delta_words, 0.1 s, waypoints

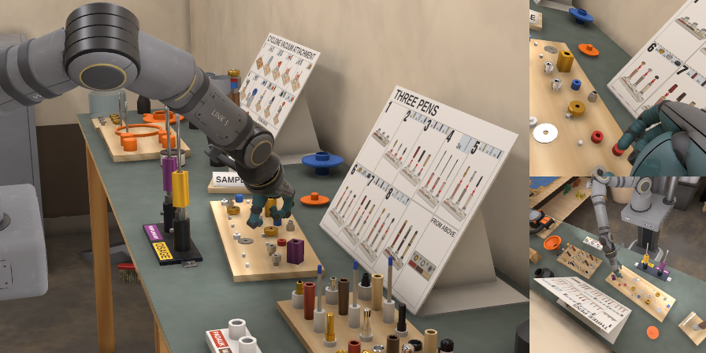R 1 487 1397, -22 95 24, 74 0 67, 15, tips 14 20 90, 14 59 91, 5 37 62. Base. Camera 1339, 0 28 96, 100 1 0

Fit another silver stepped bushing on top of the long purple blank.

R right 8 down 24 near 7 ccw 4 close 1t500500500i500500500m500501499 B500500500
